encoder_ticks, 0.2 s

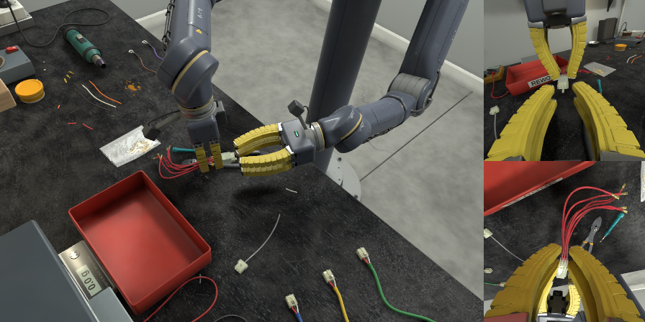R joints 79 11 -72 39 -138 114 42, 780 -150 87, -8 11 -99, -81 -58 0, 11. L joints 33 0 -24 81 -133 50 -56, 744 -98 83, 56 -80 -19, -82 -57 0, 30. Camera 1269 90 720, -62 -21 -76, -37 93 4
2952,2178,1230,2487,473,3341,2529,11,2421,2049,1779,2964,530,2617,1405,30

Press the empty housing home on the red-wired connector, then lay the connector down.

2952,2178,1230,2486,473,3341,2529,0,2427,2045,1781,2930,595,2600,1344,29
